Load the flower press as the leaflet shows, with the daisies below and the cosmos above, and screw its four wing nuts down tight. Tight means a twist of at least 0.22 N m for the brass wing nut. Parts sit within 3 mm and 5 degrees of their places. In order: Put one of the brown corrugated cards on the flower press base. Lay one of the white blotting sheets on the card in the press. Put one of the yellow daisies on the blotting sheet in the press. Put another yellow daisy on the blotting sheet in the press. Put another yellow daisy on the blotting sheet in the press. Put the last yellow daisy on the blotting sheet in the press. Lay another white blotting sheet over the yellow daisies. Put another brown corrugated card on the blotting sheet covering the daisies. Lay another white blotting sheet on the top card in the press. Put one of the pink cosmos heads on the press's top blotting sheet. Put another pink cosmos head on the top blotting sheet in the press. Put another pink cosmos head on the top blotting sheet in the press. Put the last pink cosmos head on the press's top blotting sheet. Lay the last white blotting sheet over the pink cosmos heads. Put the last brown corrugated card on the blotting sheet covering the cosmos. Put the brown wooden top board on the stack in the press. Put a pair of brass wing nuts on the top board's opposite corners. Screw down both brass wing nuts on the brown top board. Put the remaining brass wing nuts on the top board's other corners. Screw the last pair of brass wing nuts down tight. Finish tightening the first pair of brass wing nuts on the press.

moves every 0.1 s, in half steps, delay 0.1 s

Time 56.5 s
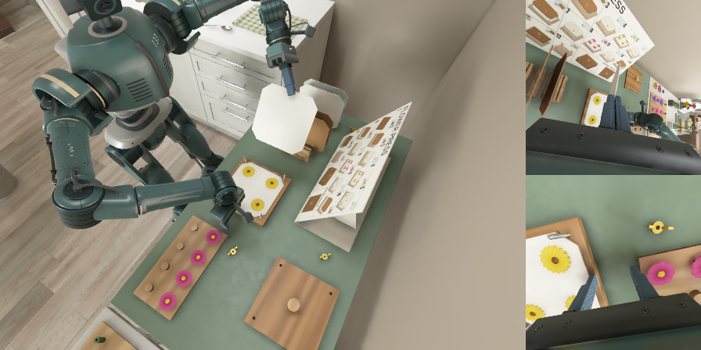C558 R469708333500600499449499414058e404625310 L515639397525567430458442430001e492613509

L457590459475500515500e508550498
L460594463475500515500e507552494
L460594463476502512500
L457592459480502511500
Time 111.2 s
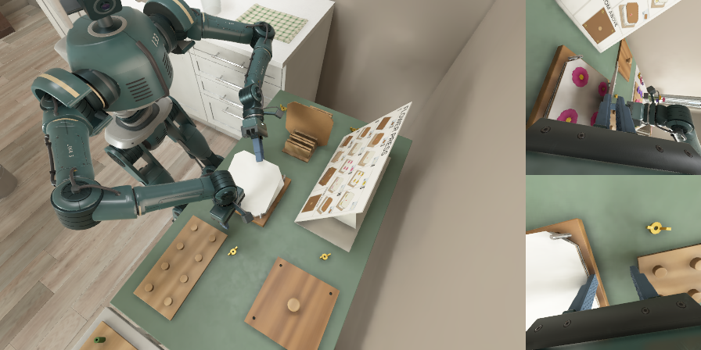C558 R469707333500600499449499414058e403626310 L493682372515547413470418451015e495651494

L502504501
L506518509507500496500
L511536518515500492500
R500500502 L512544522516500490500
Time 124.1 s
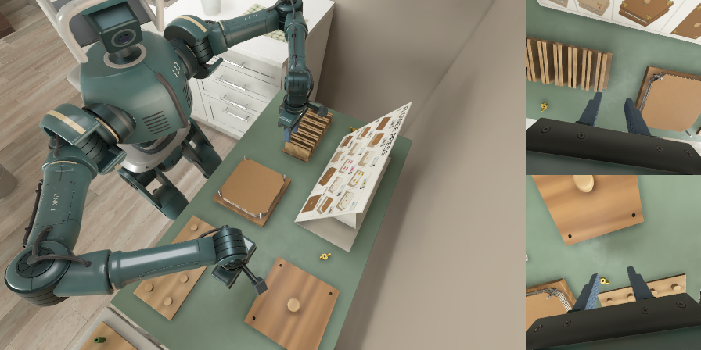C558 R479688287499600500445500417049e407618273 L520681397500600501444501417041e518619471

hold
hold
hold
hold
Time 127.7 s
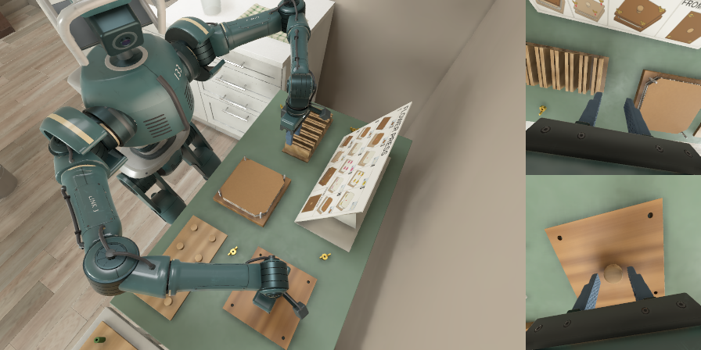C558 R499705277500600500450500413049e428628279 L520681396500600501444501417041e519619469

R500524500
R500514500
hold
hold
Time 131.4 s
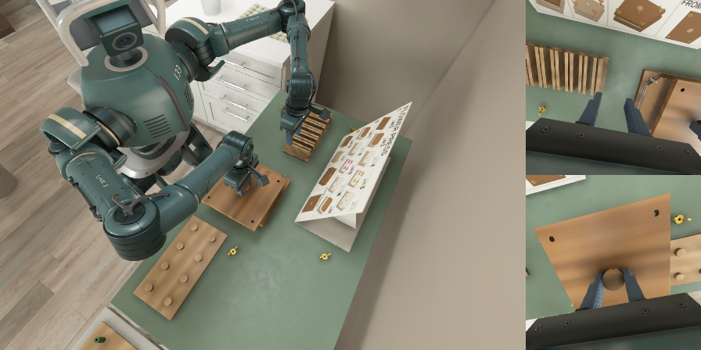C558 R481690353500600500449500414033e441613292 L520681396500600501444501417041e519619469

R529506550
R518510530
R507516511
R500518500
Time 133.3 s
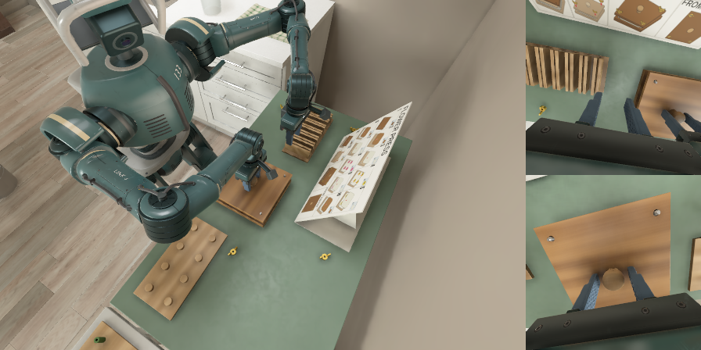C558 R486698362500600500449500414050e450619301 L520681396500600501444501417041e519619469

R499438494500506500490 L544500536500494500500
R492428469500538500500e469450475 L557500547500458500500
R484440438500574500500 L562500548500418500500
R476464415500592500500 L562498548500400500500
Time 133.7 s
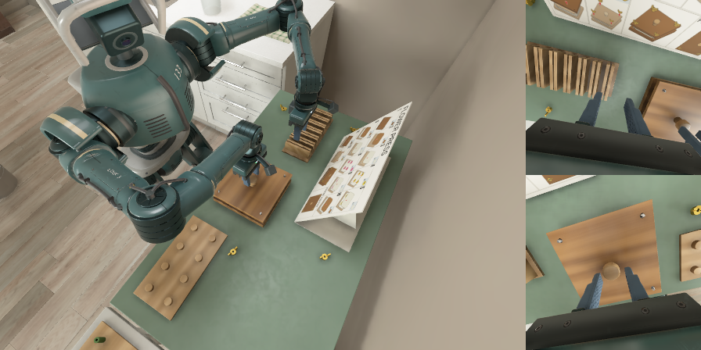C558 R486688359500600500439500421040e447613298 L528681402500600501455501411041e517620475

R473488402500594500500 L562500548502398500500e487500528
R471500396500592500500 L562500550502398500500e489498521
R471502396500592500500 L562500550500398500500e490502519
R472500398498594500500 L562500548500398500500e491500515
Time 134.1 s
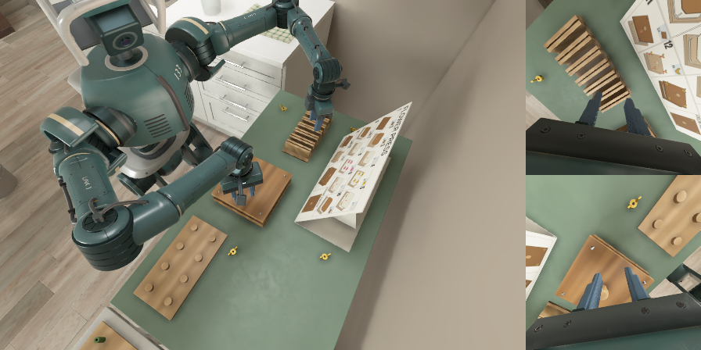C558 R480683339501600500403501478040e431608285 L542681413500600501529501404041e514621481

R472502398499594502500 L562500550501398498500
R473516402500592502500 L562500548501398498500
R475538411500592500500 L562500548500398500500
R484568438498594500500e471524483 L562500550500398500500
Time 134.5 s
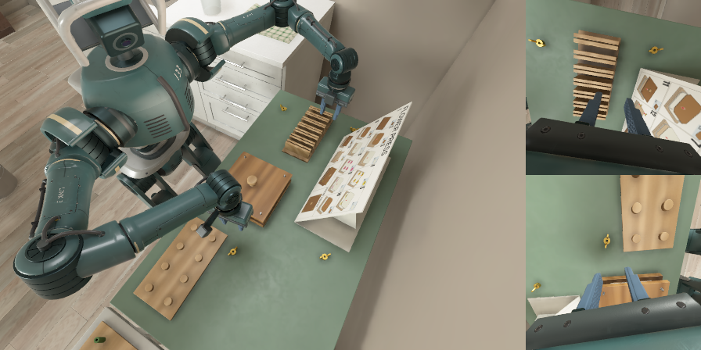C558 R473685317500600500411500546040e414610275 L555681423500600501588501452041e513621483

R492588467498590500500e500528494 L562500550502398500500
R497582488500574500500 L564502548502398500500
R500564498500552500500 L565502545501402498500
R500534500500528500500 L569498534501420498500e515494469
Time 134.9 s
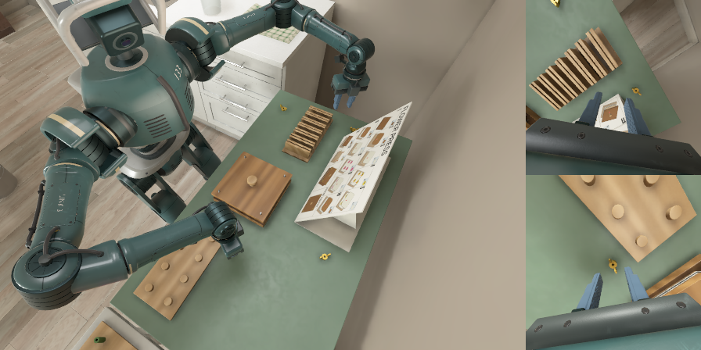C558 R470701308500600500457500590040e411616273 L569681434499600501596501527041e513622482

L569500520500442500500
L558506485500470500500
L543520456
L526542456
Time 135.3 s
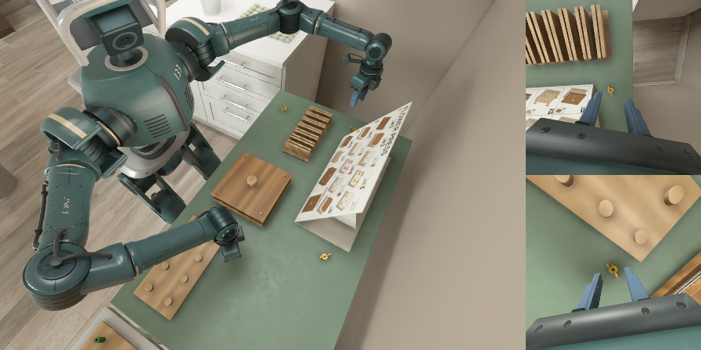C558 R470706308500600500468500595040e412618273 L583682438498600501575500566041e518622472

L513566472
L505578488500500498500
L501578496
L500568500
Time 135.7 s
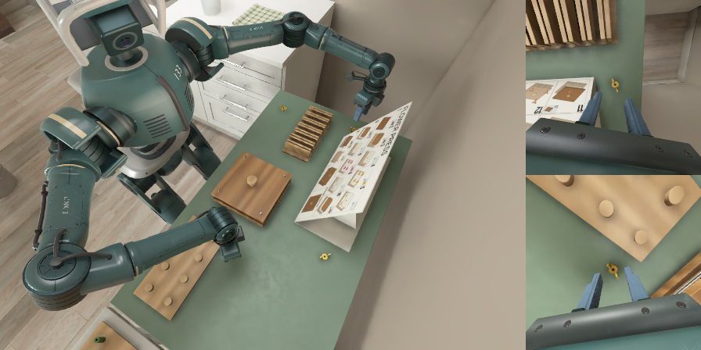C558 R470705308500600500468500595040e412618273 L587694431499600502575500566041e521628463

L500554500e503518489
L500530500
hold
hold
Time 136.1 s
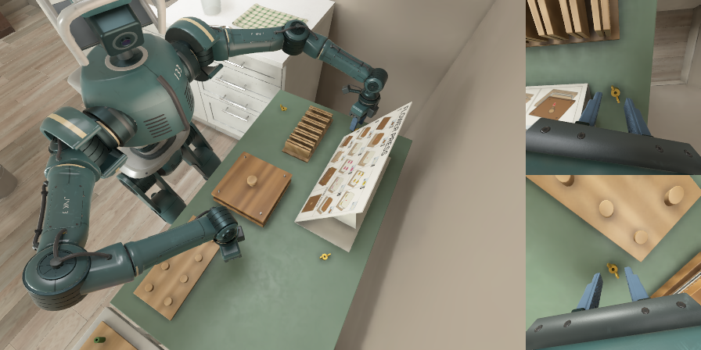C558 R470705308500600500468500595040e412618273 L587706431499600502575500566041e522632461

hold
R504524499 L501524504
R504546499 L502548508
R502546500 L501548506
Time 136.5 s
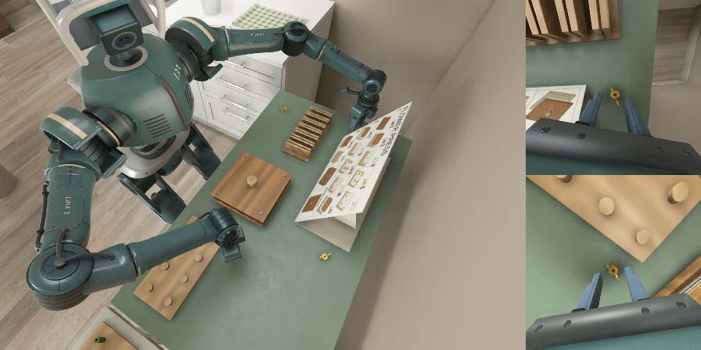C558 R471709308500600500468500595040e413619273 L587709432499600501575500566041e522633461

R502530500 L501528504
L500512502
hold
R502502500
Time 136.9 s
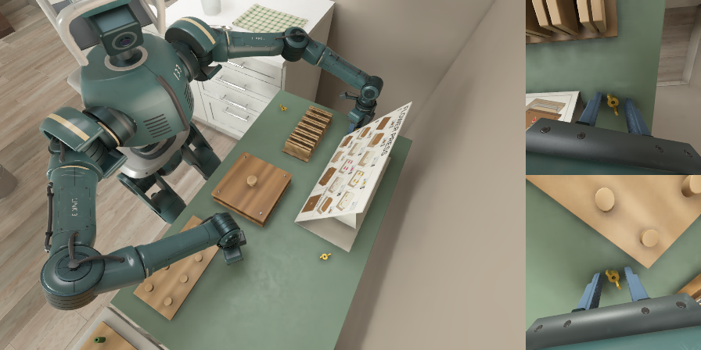C558 R471714308500600500468500595040e415623273 L587714432499600501575500566040e522637460

R502500500500500500471 L500504500500502500471
hold
hold
hold
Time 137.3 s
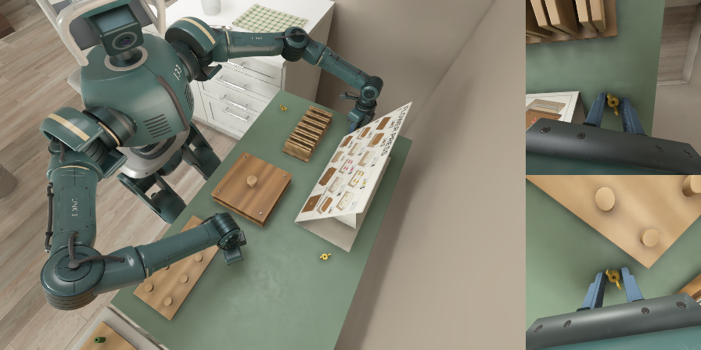C558 R471714308500600500468500595026e415623273 L587714432500600501576499566024e522637460

R500500502
hold
hold
R500502500500500500494 L498504499500500500493
L498504499500500500504
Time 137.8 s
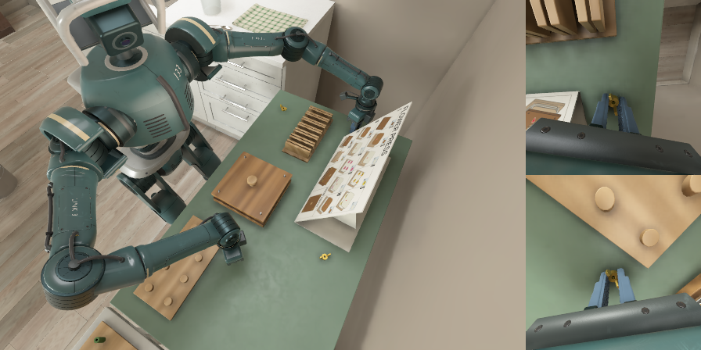C558 R471714308500600500468500595016e415623273 L587714432500600502576499566017e522637460

hold
L498504500500500502500
hold
hold
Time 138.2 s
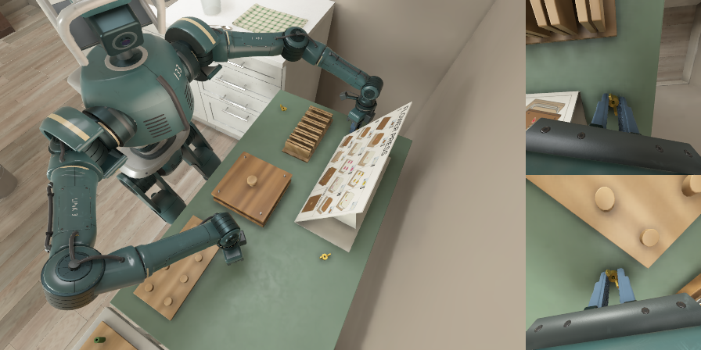C558 R471714308500600500468500595016e415623273 L587714432500600502575499566017e522637460

R500478500 L498474499
R500452500500494500500 L500442500500502500500
R500438500500460498500 L500410500500512498500
R498438500500422500500e485466500 L495402505500524498500
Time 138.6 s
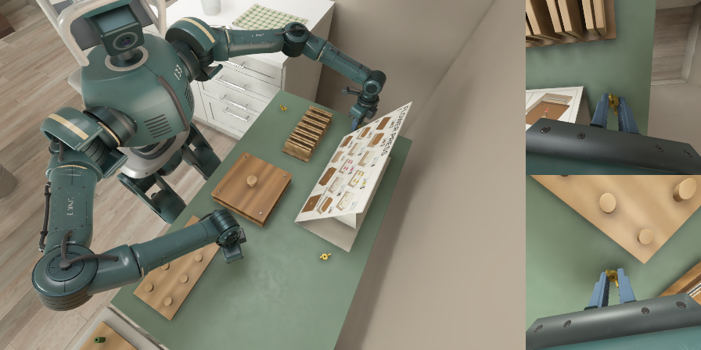C558 R471708308500600500463500593016e414621273 L587706432500600502577499564017e521634462

R500438502500404500500e488468501 L486416526500528500500
R500440506500400500500e488472501 L470442543500530500500
R497448519500400500500e492476502 L441470521500530500500
R492456535500400500500 L420490485500530502500e472486559
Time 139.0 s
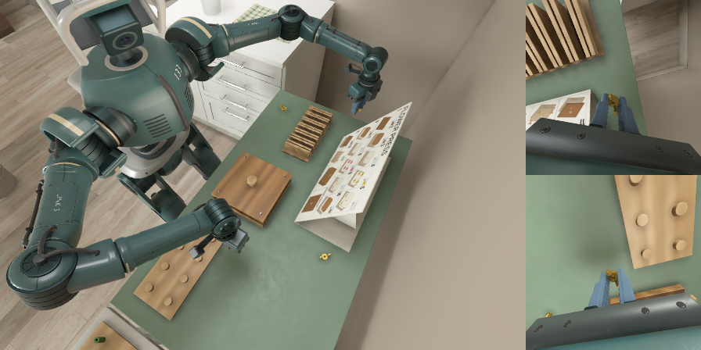C558 R471694309500600500411500546016e410614273 L582690438501600501589498546017e518626472

R490474548500400500500 L418500453502530501500e483486531
R490490556500400500500 L423500431500530502500
R489498561500400500500 L426500422500530502500
R489500561500400500500 L429502423500528502500
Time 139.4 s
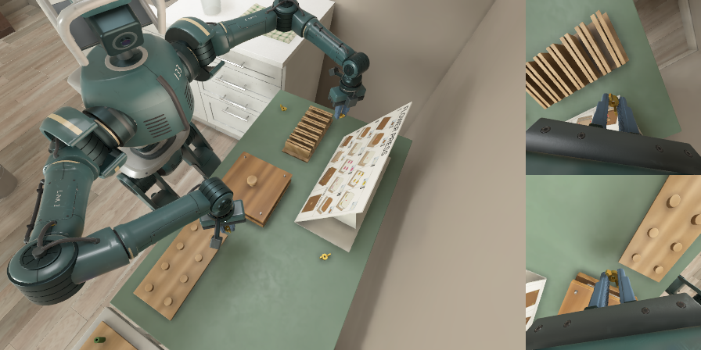C558 R469690320500600500404500473016e413611274 L565690427501600502597499525017e514623481

R489502561500402500500e535496516 L427502424500530502500
R489500561500402500500e538492519 L427500424499530502500
R489500561500402500500e538494519 L429500423499530502500
R489500561500400500500e541500523 L429500423500528500500
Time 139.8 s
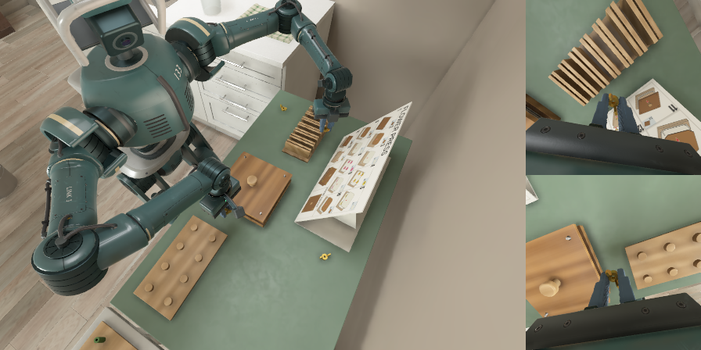C558 R467689333500600500447500415016e420611278 L549690411501600502600499503017e516623477

R487500561500400500500e541500525 L429502423500530500500
R489500561500402500500e544500528 L429500423500530502500
R489500561500402500500e545502530 L427500424500530502500
R489502561500400500500e546502534 L429500423498530500500
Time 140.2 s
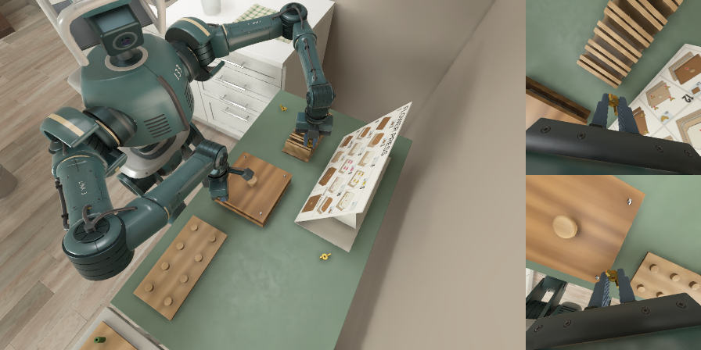C558 R465689347500600500519500402016e430610283 L533690394501600502598500481017e520622467

R489502561502400500500e544506536 L429500425498530500500
R490506556502404500500e539506533 L433504430500528502500
R492520541500422500500 L452520450500522502500
R494530526500444500500 L475532473500516500500
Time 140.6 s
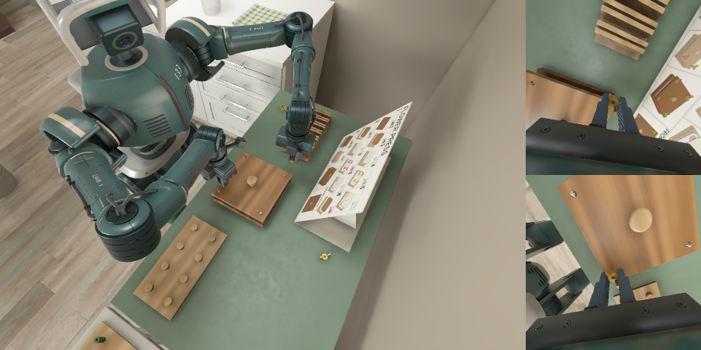C558 R462691359501600500579500439016e439611290 L519691379501600502592500460017e523621452

R499522513500470500500 L491524490498510500500
R499508502 L497508497
hold
hold
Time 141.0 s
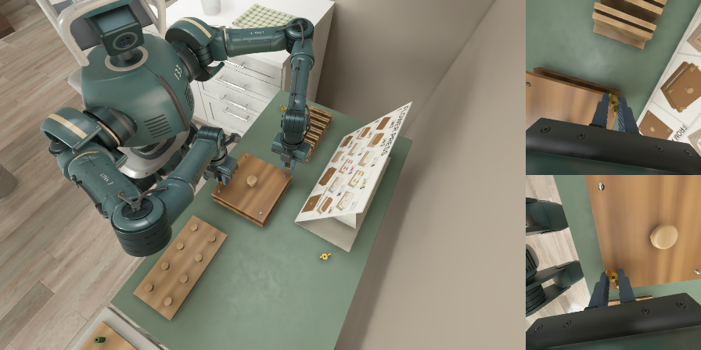C558 R462694361500600500590500456016e443614293 L517695376500600501589500455017e523624448

R491504480 L491504482
R482508463 L481508466e501496463
R483512467 L483512467e500502461
R491514482 L491514482e500508477
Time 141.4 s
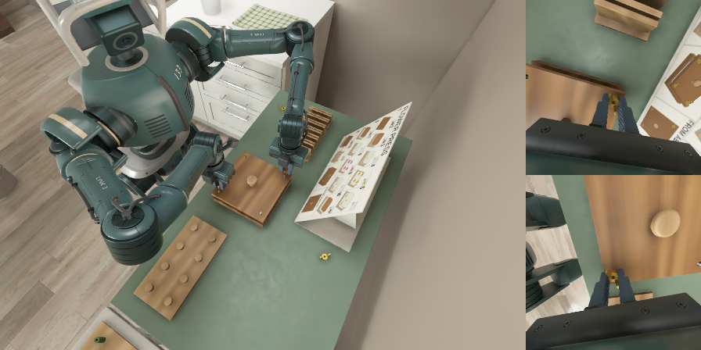C558 R459696356501600500589500455016e440615290 L514696372501600502589500455017e523624444

R498516492 L497516495e500506494
R500516498 L500516500
R500510500 L500510500
hold
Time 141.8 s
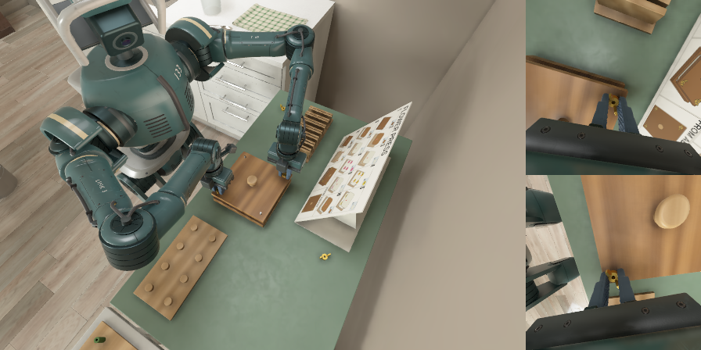C558 R459699355500600500589500455016e438616288 L514699370500600501589500455017e523625441

R500502500
hold
R500502500500508500500 L500502500500508500500
R500502500500546500500 L500502500500546500500
R500502500500588500500 L500502500500588500500
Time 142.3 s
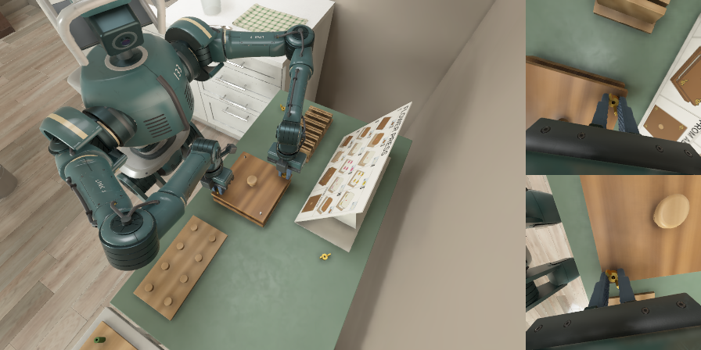C558 R459699355500600500588500453016e438616288 L514699370500600501588500453017e523625441

R500502500500608500500e500506498 L500502500500608500500e500500500
R500502500500612500500 L500502500500612500500
R500502500500612500500 L500502500500614500500
R500502500500614500500 L500502500500612502500e500496500
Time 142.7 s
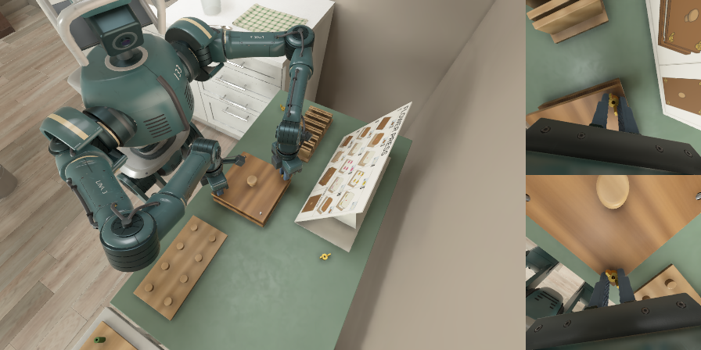C558 R459699355500600500536500407016e438618288 L513699371501600501535501406017e523625441

R500502500500614500500 L500502500500612502500
R500502500500612500500 L500502498500612500500
R500502500500612500500e500508498 L501502498500612500500
R500502500500614500500 L500502498500612500500
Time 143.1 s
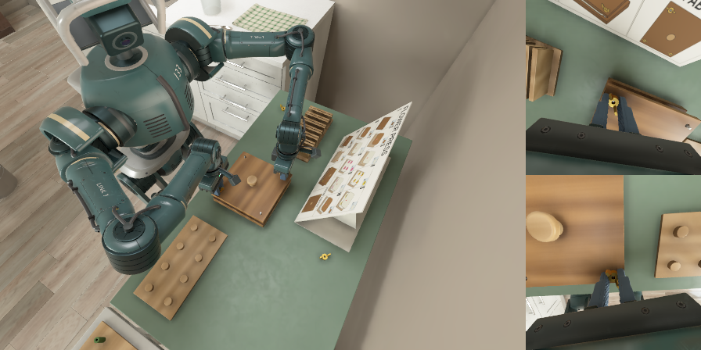C558 R459699355500600500455500411016e438620287 L513699371501600501453502412017e523625441

R500502500500614500500 L500502498498612500500e500498498
R500502500502612500500 L500502498498612500500
R500500498500612500500 L500502498500612500500
R500500498500612500500e498508500 L500502498500612500500e501500496
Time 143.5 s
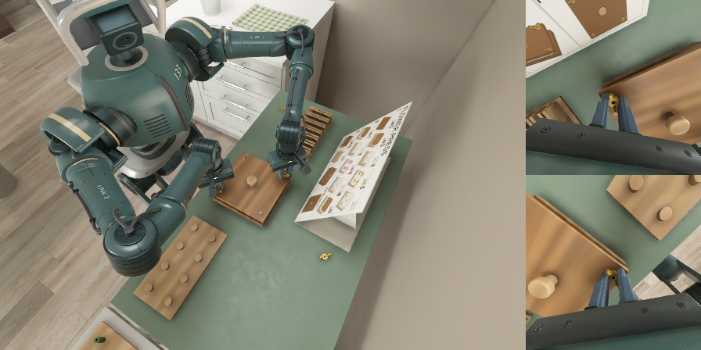C558 R459699355500600500403500475016e437623286 L514699371501600501403501475017e523625442

R500500498500612500500 L500502498500612500500
R500500498500612500500 L500502498500612500500
R500500498500612500500 L500502498500612502500e500496500
R500500498500612500500 L500500498500612502500
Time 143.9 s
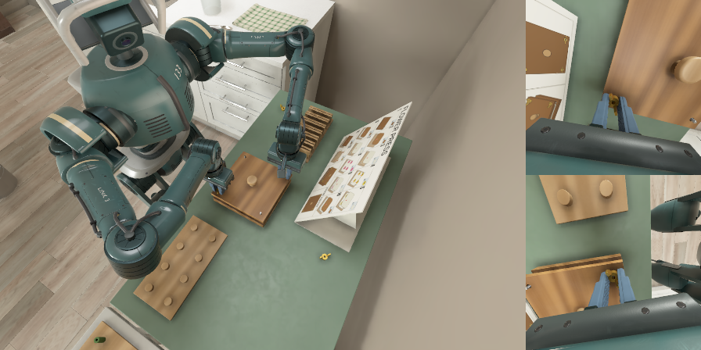C558 R459699355500600500416500555016e437625286 L514699371501600501417500555017e523626441

R500500498500612500500 L500500498500612500500
R500500498500610500500e497506497 L500500498498612500500
R500500498500610500500 L500500498498612500500
R500500498500612500500 L500500498500612500500e500496500
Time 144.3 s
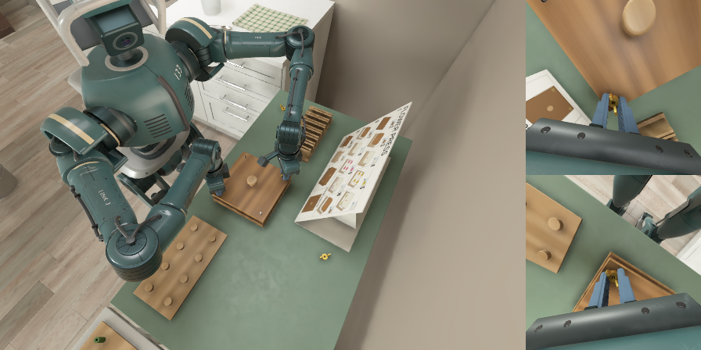C558 R459699355501600500484500599016e436628285 L514699371500600501485499599017e523626441

R500500500500612500500 L500500500500612500500
R500500500500612500500 L500500500500612500500
R500500500500612500500 L500500500500612500500e500500500
R500500498500612500500 L500500500500610500500
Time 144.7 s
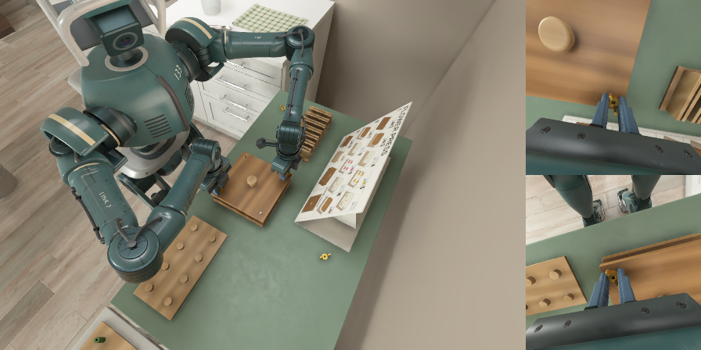C558 R459699355501600500563500578016e436631285 L514699371501600501564498577017e523626441

R500500498500612500500 L500500500500610500500e500494498
R500500500500604500500 L500500500500604502500
R500500500500566500500 L500500500500566502500
Re500498498 L500500500500524500500
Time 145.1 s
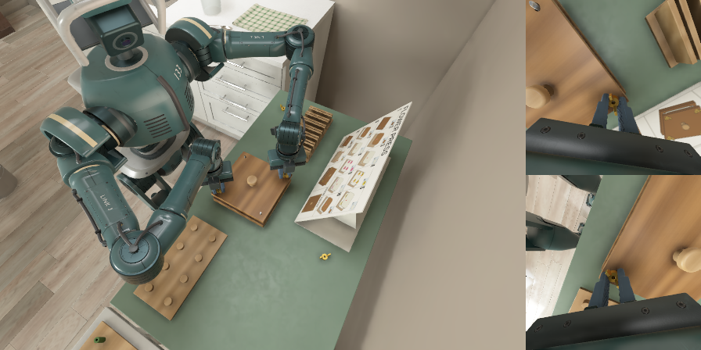C558 R459699355501600500600499508016e435634284 L514699370501600501600499507017e523625441

hold
hold
R500500500500500500510 L500500500500500500510
R500500500500500500508 L500500500500500500508
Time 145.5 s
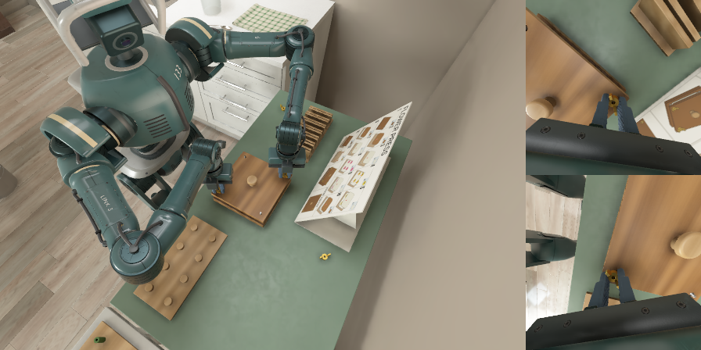C558 R459699355501600500600499498016e435634284 L514699370500600501600500496017e523625441

hold
hold
R500500500500492500530 L500500500500492500530
R500500500500454500500 L500500500500454500500
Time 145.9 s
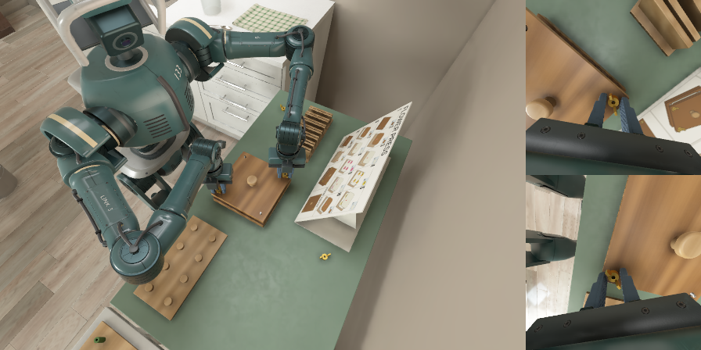C558 R459699355501600500600499498024e435634284 L514699370500600501600500496025e523625441

R500500500500412500500 L500500500500412500500
R500500500500392500500e502482501 L500500500500392500500e500498498
R500500500500390500500 L500500500500388500500
R500500500500390500500 L500500500500388500500
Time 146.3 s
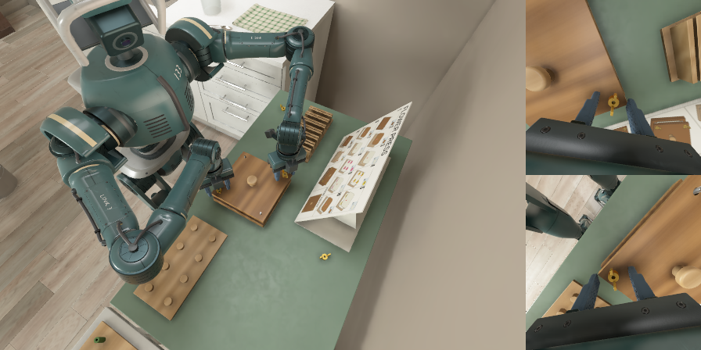C558 R459699355501600500587500550054e435632285 L514699371500600501587499549052e523626441

R500500500500388500500e502484501 L500502500500388500500e500496498
R500500500500388500500 L500500500500390500500
R500500500500388500500 L500498500500390500500
R500500500500388500500 L500500500502388500500
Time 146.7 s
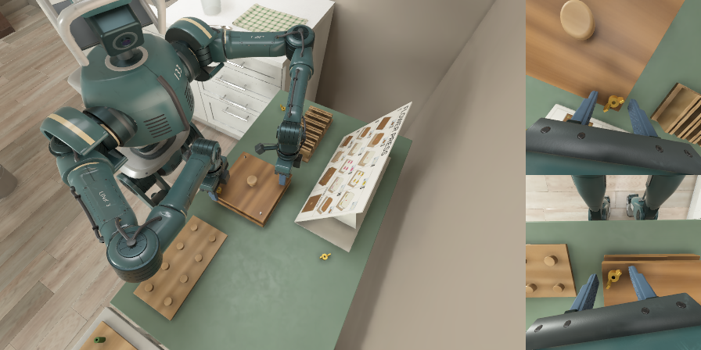C558 R459699355500600500522500598054e436629285 L514699370500600501523499597055e523625441

R500500500500388500500e502484501 L500500500502388500500e500496500
R500500500500390500500 L500500500500388500500
R500498500500390500500 L500500500500388500500
R500498500500388500500e503482503 L500500500500388500500
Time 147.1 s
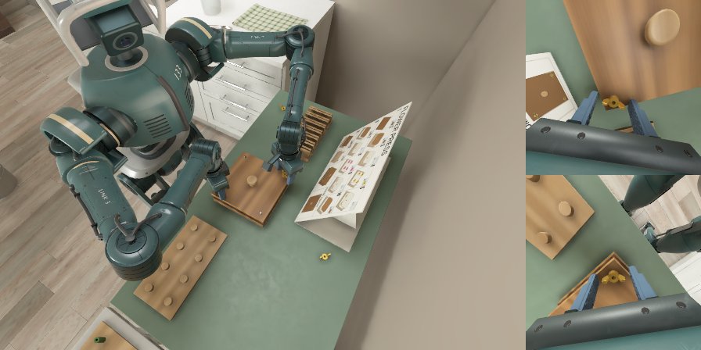C558 R459699355500600500442500582054e437626285 L514699370500600501443499582055e523625441

R500500498500388500500 L500500500500390500500
R500500500500388500500 L500500500502390500500e500494500
R500500500500388500500 L500500500502388500500
R500500500500390500500 L500498498500388500500
